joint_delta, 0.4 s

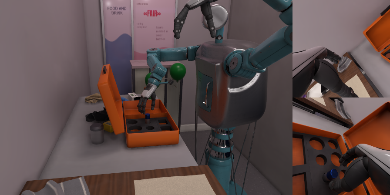R joints 95 22 -99 112 -130 61 -117, 458 29 912, 0 0 -100, 77 64 0, 58, tips 15 11 124, 21 83 125, 4 83 125. L joints 24 120 26 94 118 -90 16, 372 428 1315, 0 0 -100, -100 0 0, 96, tips 15 12 123, 21 -106 124, 4 -106 125. Torso joints 276. Base. Camera 626 1099 1340, -14 -94 -31, -99 15 0

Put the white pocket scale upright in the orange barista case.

R541601518575545522489513t500493500i500506500m500506500 B500500500
